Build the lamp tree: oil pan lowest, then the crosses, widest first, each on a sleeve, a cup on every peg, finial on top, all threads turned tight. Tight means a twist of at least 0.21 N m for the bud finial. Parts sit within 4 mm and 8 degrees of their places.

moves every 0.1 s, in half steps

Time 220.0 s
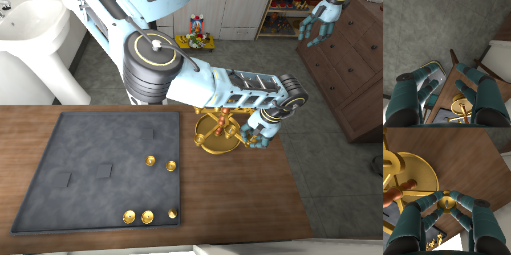C559 R555629322499600500574501433010t519487630i519513630m481513631r481486631e482553313 L620598419500600500541500409032t519524631i519476631m481476631r481524631e576530482

R498516502
R498512500
hold
hold
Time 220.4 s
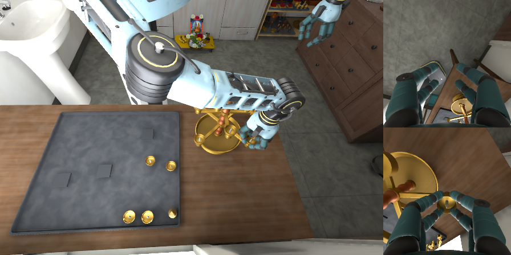C559 R556632322499600500574501433010t519487630i519513630m481513631r481486631e483554314 L620598419500600500541500409032t519524631i519476631m481476631r481524631e576530482

R496500500
Ri501487495m501487495r501514494
hold
hold
hold
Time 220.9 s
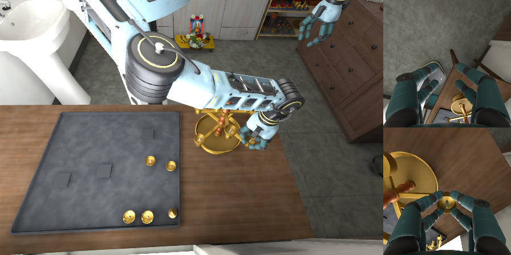C559 R556632322499600500574501433010t519487630i519513631m481513631r481486631e483554314 L620598419500600500541500409032t519524631i519476631m481476631r481524631e576530482

Rt500503499i500493498m500493498r500507498
R496496500t500499500i500499500m500499500r500499500
R496494500t500498500i500502500m500502500r500498500
R498492500t500496500i500504500m500504500r500496500
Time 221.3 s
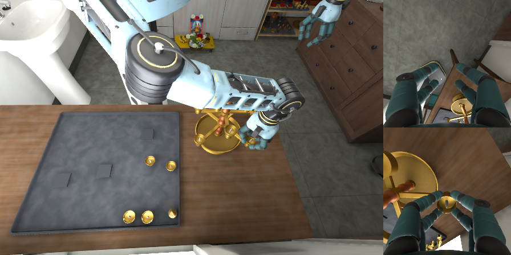C559 R556632322499600500574501433014t519485631i519515631m481515631r481484631e483554314 L620598419500600500541500409032t519524631i519476631m481476631r481524631e576530482

R498488502t500490500i500511500m500511500r500490500
R498484502t500484500i500517499m500517499r500484499
R496474500t500489501i500512500m500512500r500489500
R498466496t500495500m500506500
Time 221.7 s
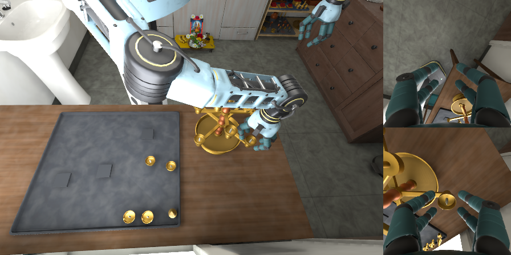C559 R556629322499600500574501433042t519470631i519529631m481529631r481471631e482553313 L620598419500600500541500409032t519524631i519476631m481476631r481524631e576530482

R506460481r500499500
R513458461
R508456436500506500500
R494456417500512500500
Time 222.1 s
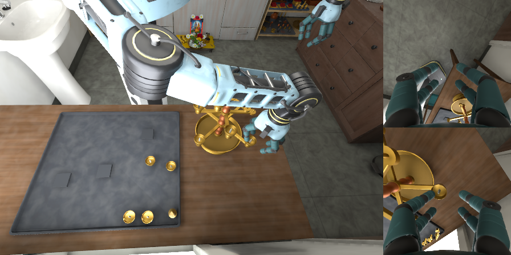C559 R558622315499600500573501432043t519470631i519530631m481529631r481470631e483550313 L620598419500600500541500409032t519524631i519476631m481476631r481524631e576530482

R463462403500520500500e467478470
R430472397500528500500e439478452
R395488403500534500500e409482439
R369504416500540500500
